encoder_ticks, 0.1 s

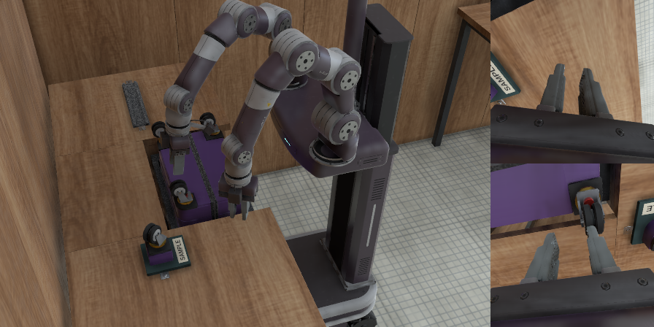R joints -32 33 19 76 -5 46 34, 483 62 145, 12 0 -99, -1 100 0, 39. L joints 14 5 37 110 0 28 45, 354 263 110, 0 0 -100, -86 50 0, 22. Torso joints 701. Base. Camera 643 1355 1273, -20 -72 -66, -96 28 -1
1681,2426,2266,2911,1995,2572,2440,39,2209,2105,2472,3299,2050,2365,2565,22,701,0,0,2048

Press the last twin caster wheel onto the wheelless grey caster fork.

1745,2348,2297,2998,2008,2541,2369,39,2209,2105,2472,3300,2049,2365,2566,22,701,0,0,2048
